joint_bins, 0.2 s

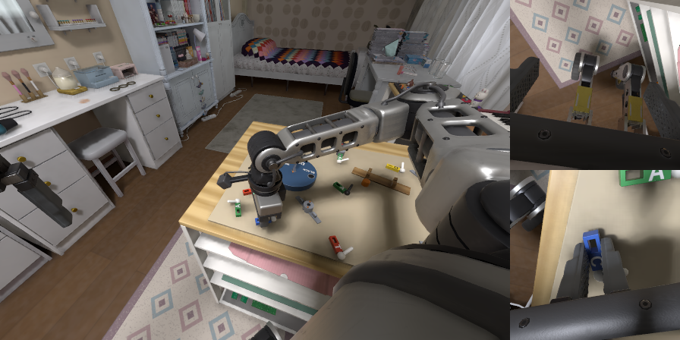R joints 84 63 -100 130 -102 80 1, 327 -221 33, 0 0 -100, 92 -39 0, 14. L joints 110 42 -90 112 -71 97 -108, 378 142 228, 0 0 -100, 0 -100 0, 110. Torso joints 351. Base. Head -34 41. Camera 109 -48 442, 62 -43 -66, -57 -82 0

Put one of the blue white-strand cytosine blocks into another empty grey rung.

142 141 132 137 142 136 145 23 128 128 128 128 128 128 128 255 127 128 128 128 128 128
